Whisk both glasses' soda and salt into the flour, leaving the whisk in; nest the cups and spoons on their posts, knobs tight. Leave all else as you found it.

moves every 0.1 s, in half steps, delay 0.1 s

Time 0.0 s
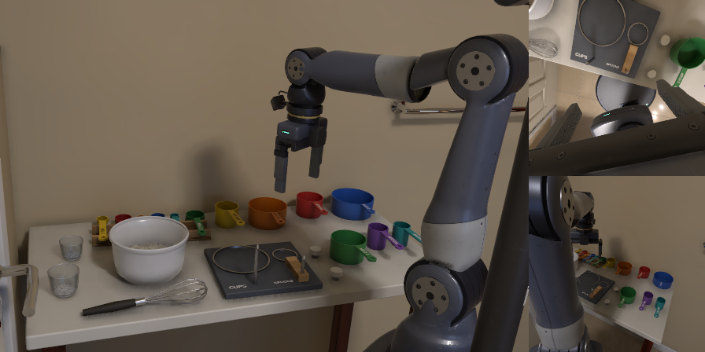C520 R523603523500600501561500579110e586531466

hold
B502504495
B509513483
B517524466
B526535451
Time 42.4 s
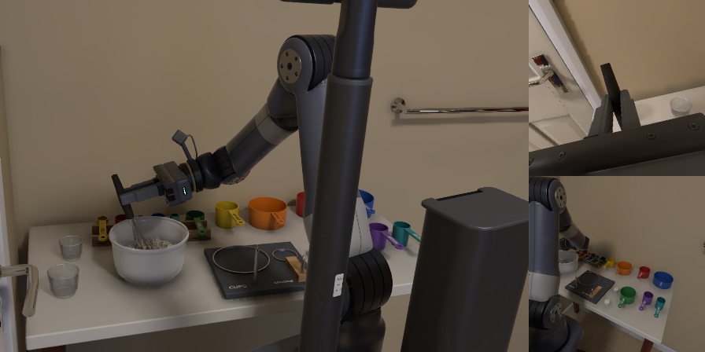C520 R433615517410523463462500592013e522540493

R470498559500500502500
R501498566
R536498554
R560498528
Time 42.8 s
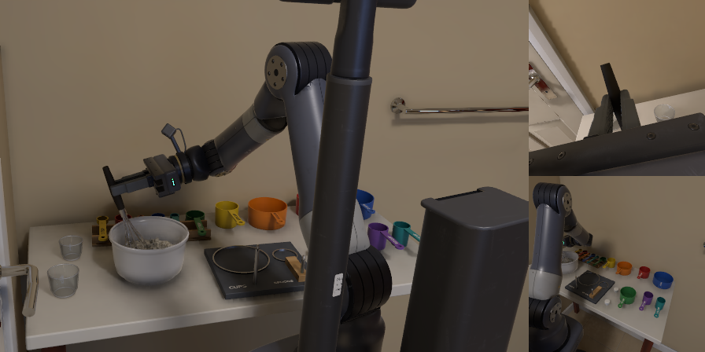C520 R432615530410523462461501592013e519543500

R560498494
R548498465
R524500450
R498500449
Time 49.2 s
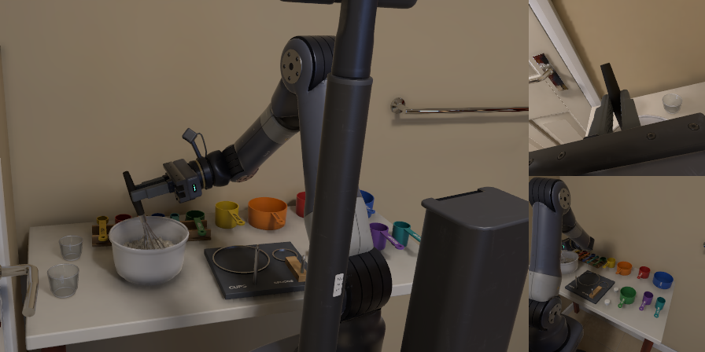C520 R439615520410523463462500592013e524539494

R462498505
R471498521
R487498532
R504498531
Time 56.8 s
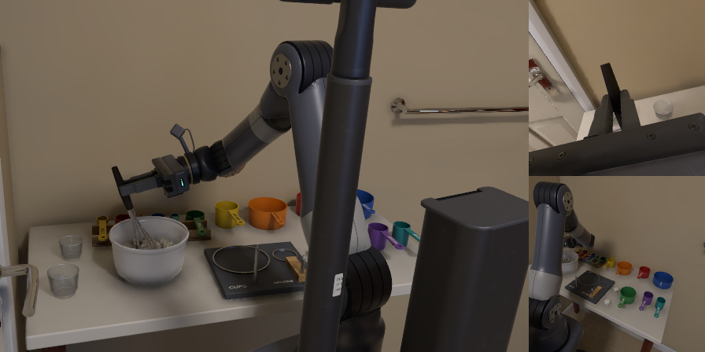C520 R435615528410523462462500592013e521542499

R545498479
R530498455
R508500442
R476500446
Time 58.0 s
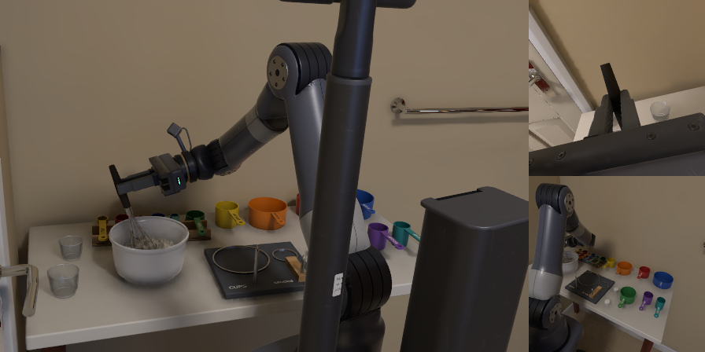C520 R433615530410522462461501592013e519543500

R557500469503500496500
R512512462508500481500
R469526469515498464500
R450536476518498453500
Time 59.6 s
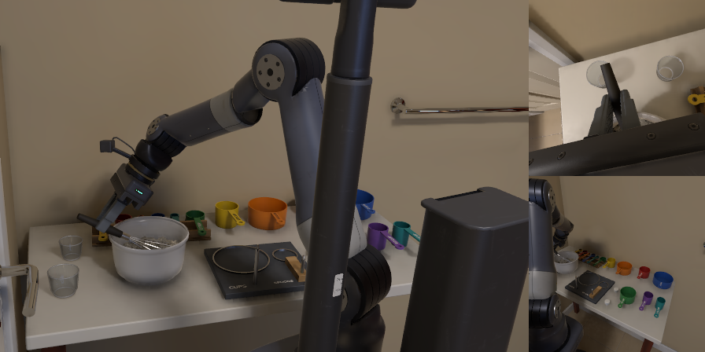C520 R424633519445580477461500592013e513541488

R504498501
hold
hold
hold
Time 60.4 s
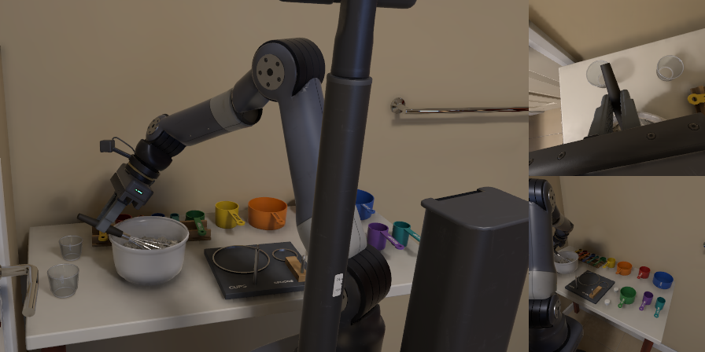C520 R424633519445580477461500592013e513541488

hold
R502498500500500500523
hold
hold
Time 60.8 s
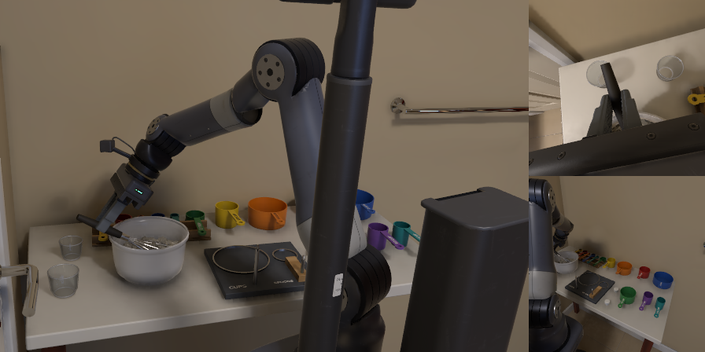C520 R424633519445580477461500592025e513541488

hold
hold
hold
R504498499
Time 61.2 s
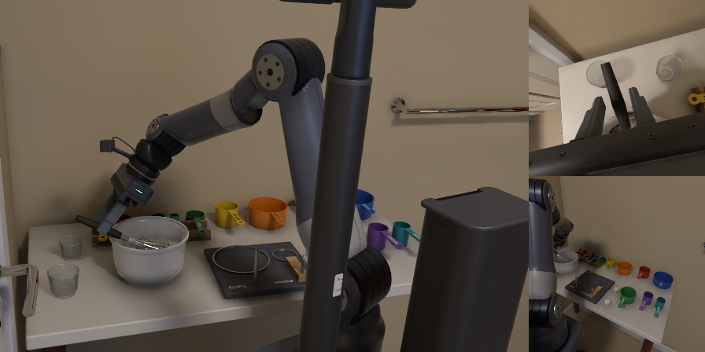C520 R424633519445580477461500592036e513541488

R510488502
R519474506
R523466509
R525468509
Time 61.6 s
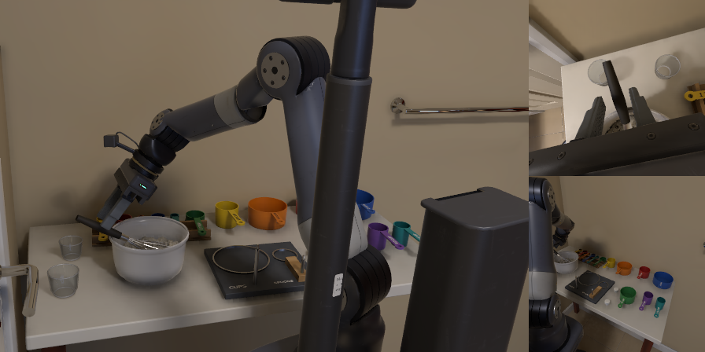C520 R428629520445580477461500592036e517539486

R517478507
R508492502
hold
hold
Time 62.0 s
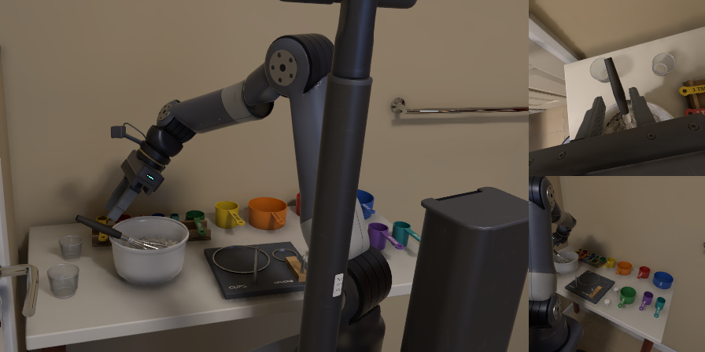C520 R430626521445580477461500592036e519538486

hold
hold
hold
hold
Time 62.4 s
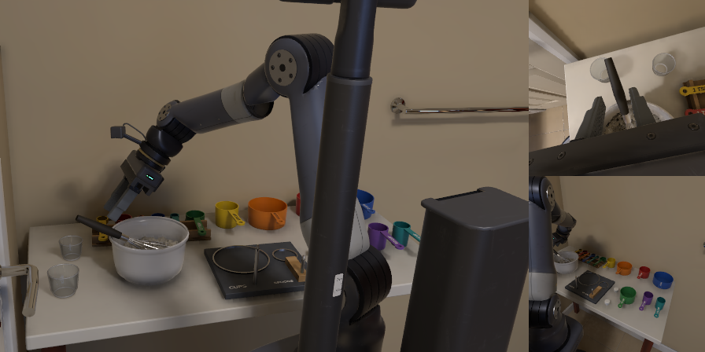C520 R429626521445580477461500592036e518538486

hold
R529502518501510496497
R560506539501518494500
R589508555502526490500
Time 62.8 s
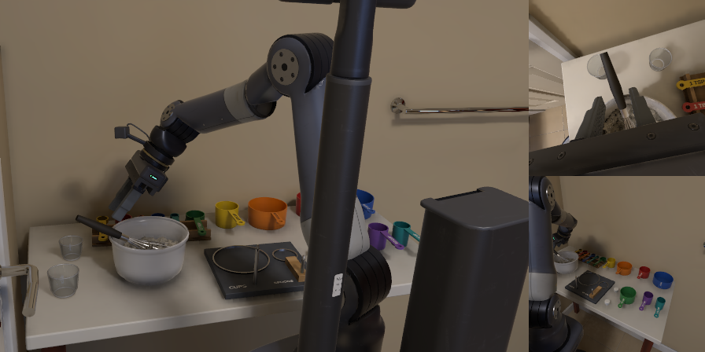C520 R435627525445581481468501595033e521537485

R605510566503532486500
R612510572503536486500
R616512572503536484500
R618514573503536484500
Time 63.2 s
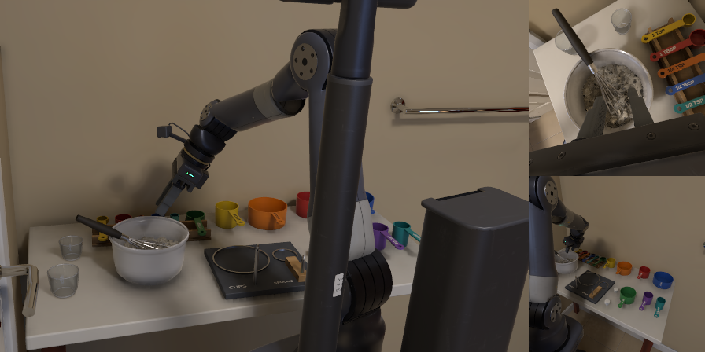C520 R459629540450587495492501600033e530535483

R616512572501536484500
R614512570499536485500
R614512570497536485500
R616512571497536483500
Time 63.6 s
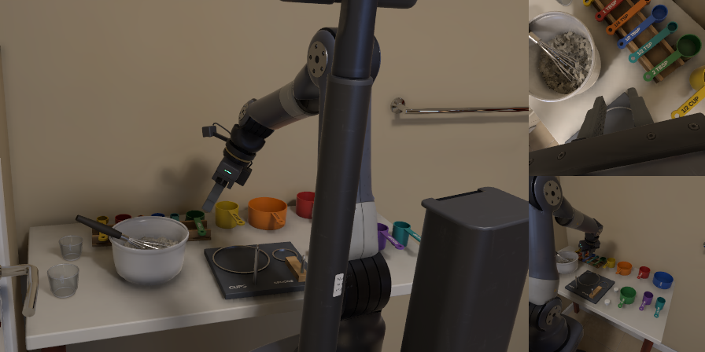C520 R483632555460591506519501598033e536534484

R616510572497536483500
R614510570497536485500
R618512571495536487500
R618512571495536487500
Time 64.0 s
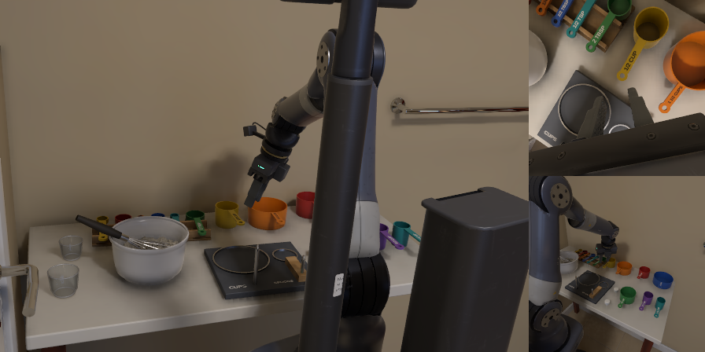C520 R508634571472595512544501590033e539536491

R616512571493536486500
R615510568493536486500
R615510568493536486500
R615510568490536488500
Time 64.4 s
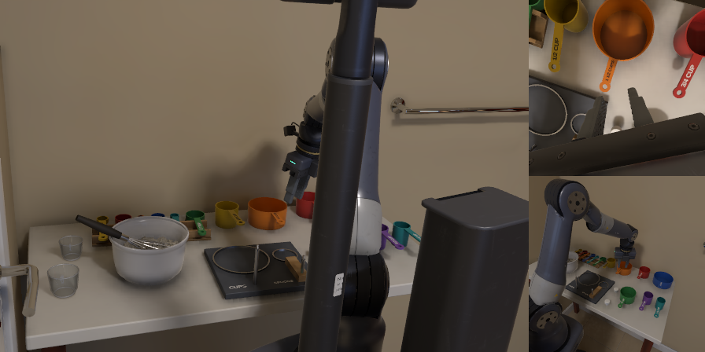C520 R533637585484598513566501575033e544540502

R617512569490536490500
R617512569490536490500
R613510566490536490500
R612510563489534492500
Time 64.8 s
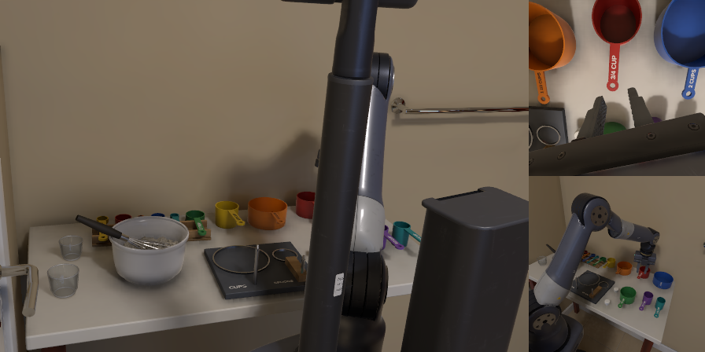C520 R558639600494600507584501554033e552550517

R610508563489534492500
R588508550491528492500
R564506535493520494500
R533502517496510497500
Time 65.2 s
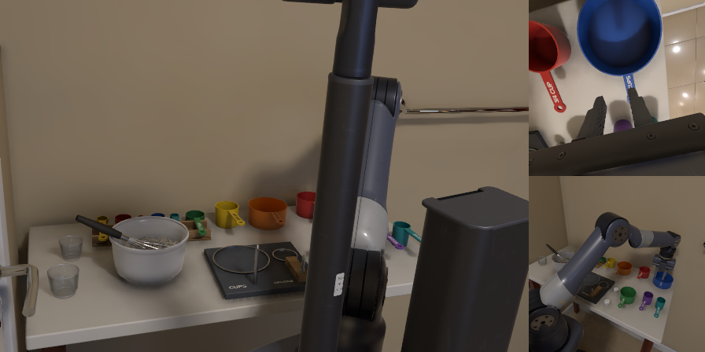C520 R576641610499600501593501537033e559560528

R509498504
R500498500
hold
R500502498500500500497
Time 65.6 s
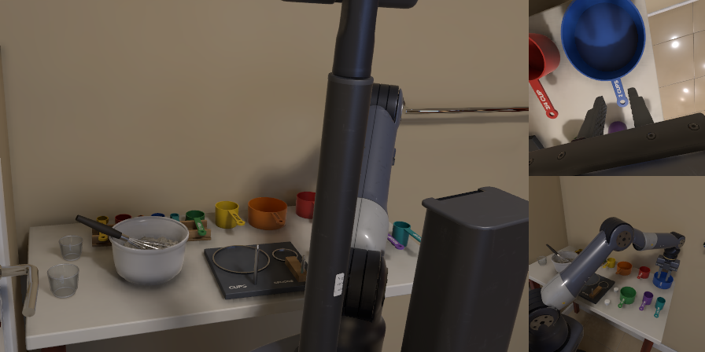C520 R579642612500600500594500535033e561564531

R500516498
R502532498502502500500
R502536498
R503530496500502498500
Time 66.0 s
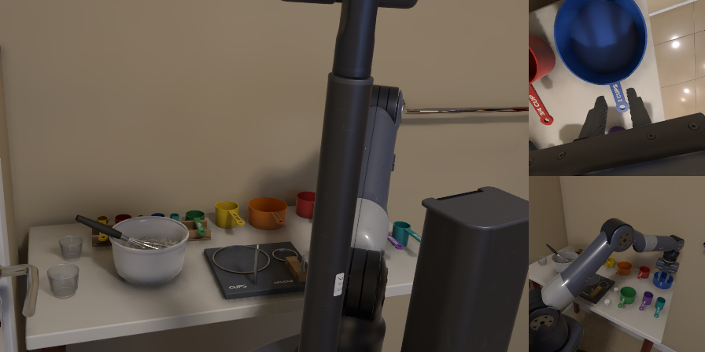C520 R580647612500600500594500534030e561565532

R500524498
R498520498500500500500
hold
R500502498
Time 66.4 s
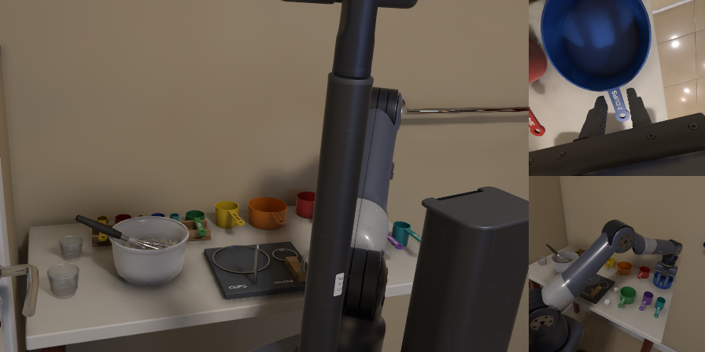C520 R580652612500600500594500533030e561567533

hold
R500500498500500500478
hold
hold
hold
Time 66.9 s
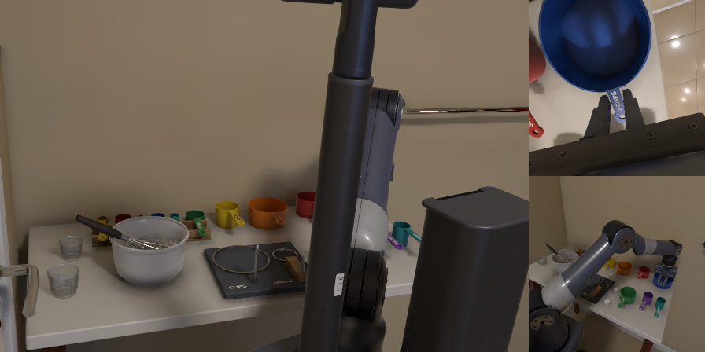C520 R580652612500600500594500533016e561567533

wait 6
R498496498
hold
hold
hold
R498482498
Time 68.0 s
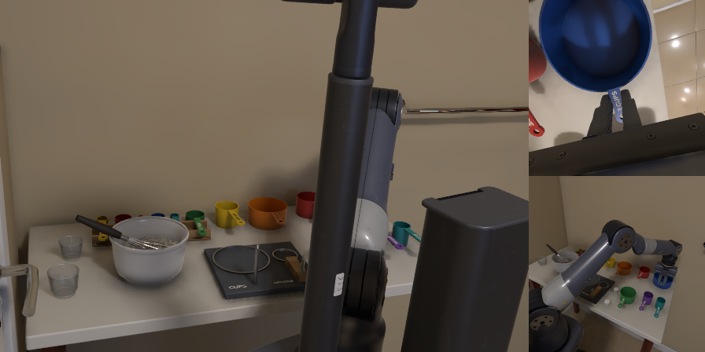C520 R580652612500600500594500533015e561567533

R497462495
R490436488
R479420473
R456432446
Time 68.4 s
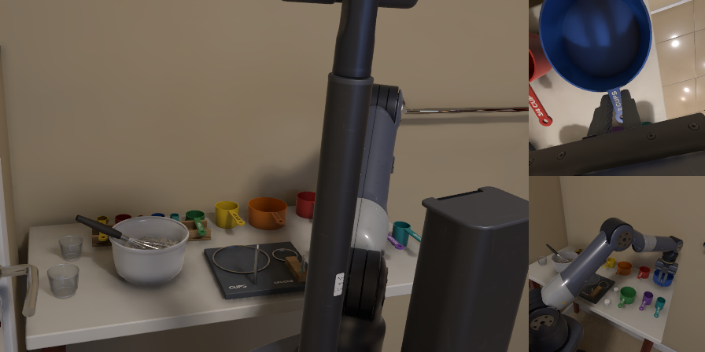C520 R579644611500600500594500533015e560563530

R434454421
R422474411
R421486406500502500500
R421492404
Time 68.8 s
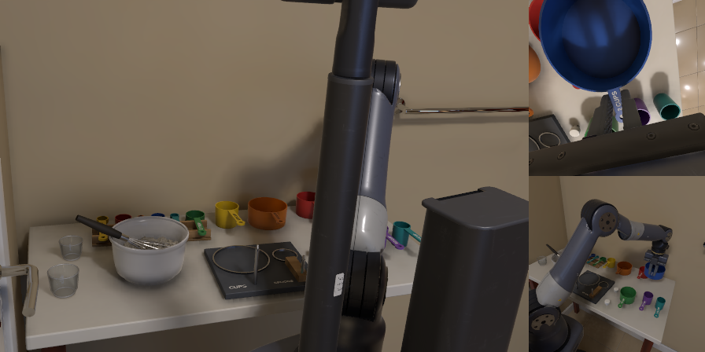C520 R564633594501600500594499533015e551546511

R423494407
R421494406
R419492406
R421492406
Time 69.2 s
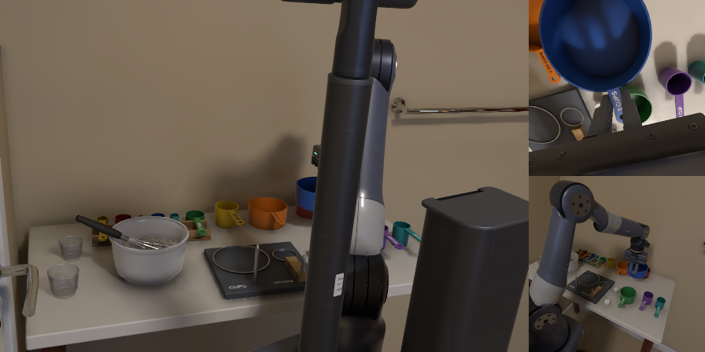C520 R549632576501600500595499532015e546539498

R421492406500502502500
R423492409
R423492409
R421492408
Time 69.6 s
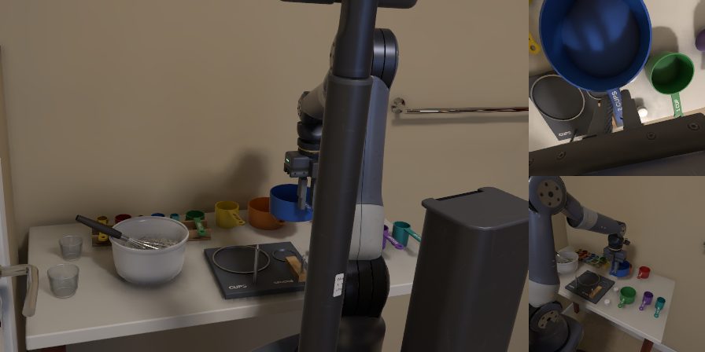C520 R532631556500600501595499532015e542533481

R421492408
R421494408
R424496413500502500500
R437504428
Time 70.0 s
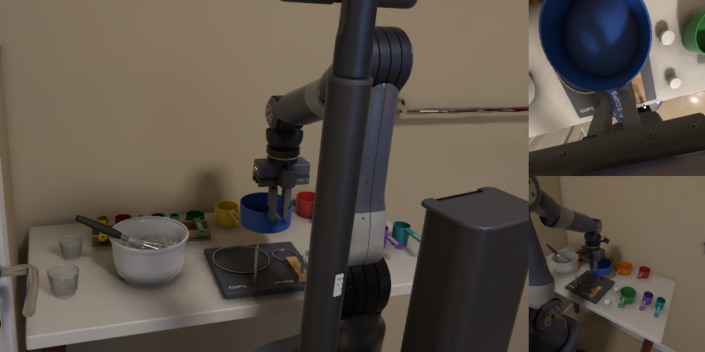C520 R512629533500600501595499532015e544531463

R454516446
R475522472
R491520492
R498512502
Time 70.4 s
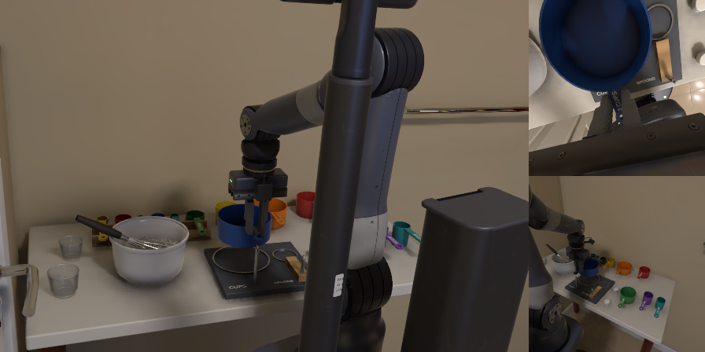C520 R504632523501600501595499531015e545531462

hold
hold
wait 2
R502498502
R501500504
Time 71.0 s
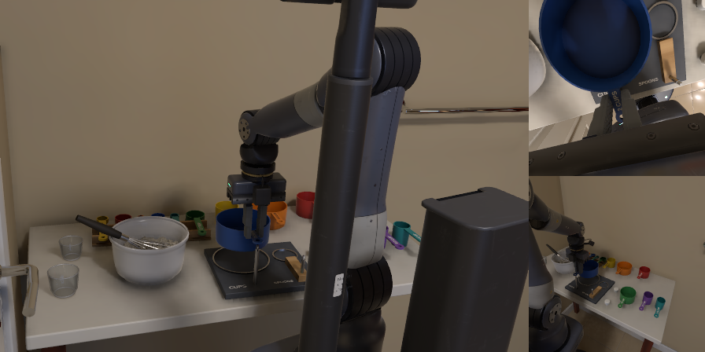C520 R503634524500600500595500531015e544531463

R502500502
hold
R502498500
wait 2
R502504502
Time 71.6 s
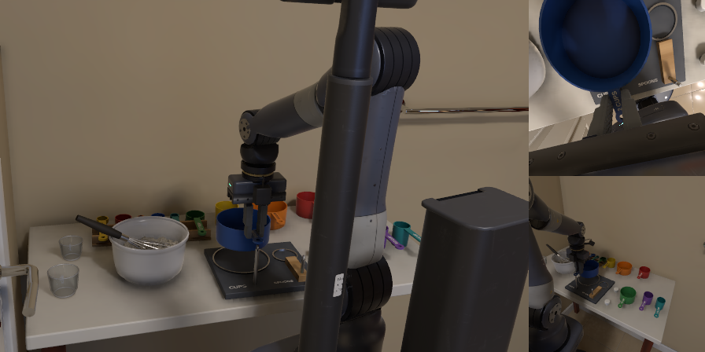C520 R504634524500600500595500531015e544531463

R502508502500502500500
R500510500
R500510500
R502510500
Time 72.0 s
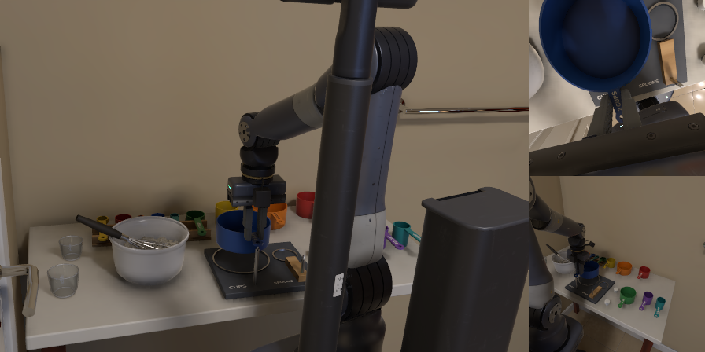C520 R503636524500600500595500530015e543531465

R502508500
R500506500
R500504500
R502504500
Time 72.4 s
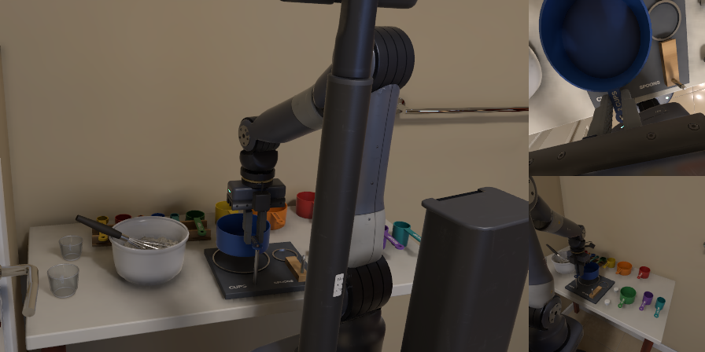C520 R503638524500600500595500530015e543531466

R502504500
R502498500
hold
hold
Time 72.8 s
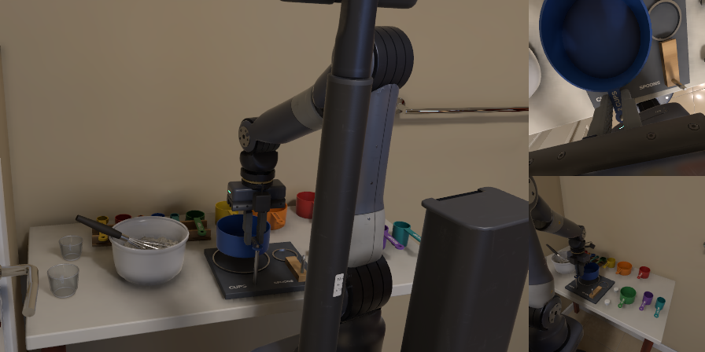C520 R504638524500600500595500530015e543531466

R500500500
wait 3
R500498500
R500496500500500502500
R500498498
R502502498
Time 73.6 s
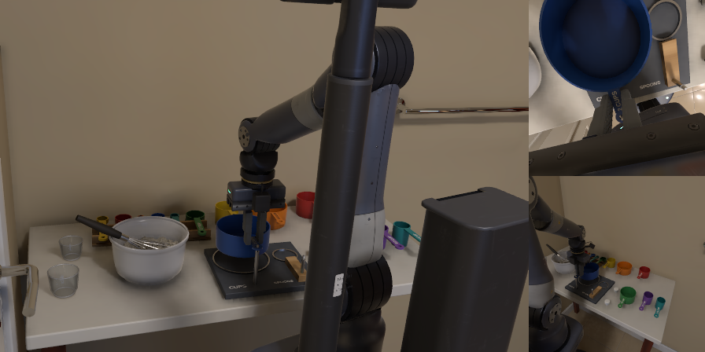C520 R503638524500600500595500530015e543531466

R502504500
R502504502
R500506500
R500508500
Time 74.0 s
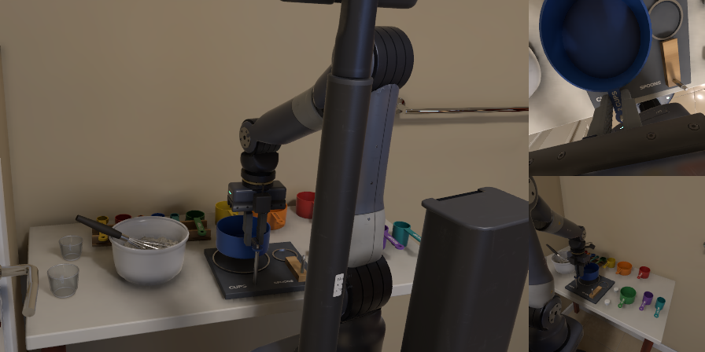C520 R504639524500600500595500530015e542531466

R500510500
R502512500
R502512500
R502510500
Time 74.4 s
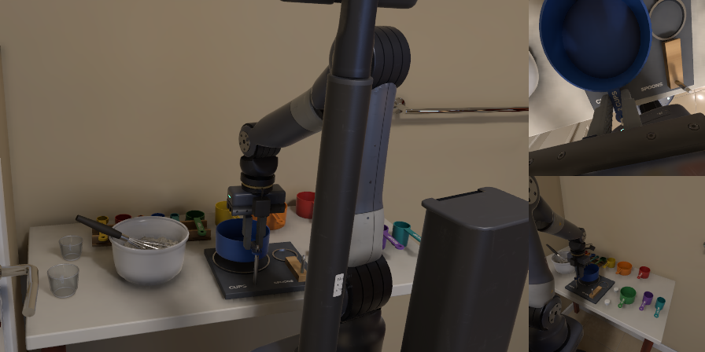C520 R504642524500600500595500530015e541532468

R500510500
R500510500
R500510500
R502510500
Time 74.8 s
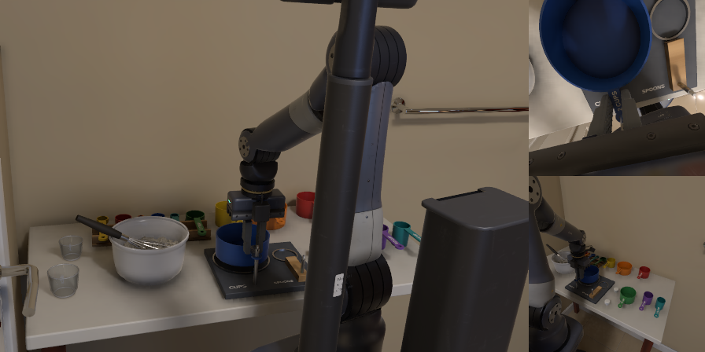C520 R504644524500600500595500530015e540532469

R502510500
R500510500
R500508500
R502506500
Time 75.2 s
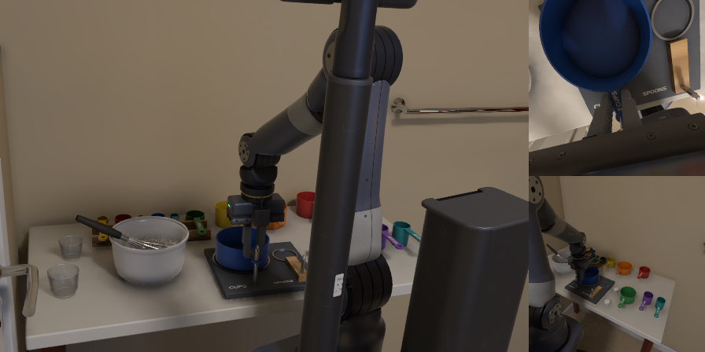C520 R504646524500600500595500530015e539532471

R502504500
hold
hold
R500498500500500500510
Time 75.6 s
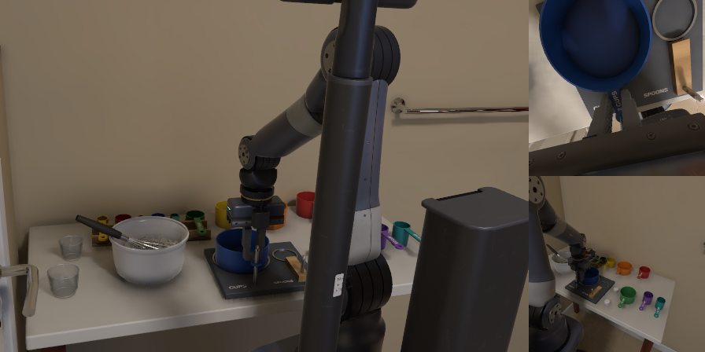C520 R504647524500600500595500530015e539532471

R500498500500500500509
hold
R502500498
hold
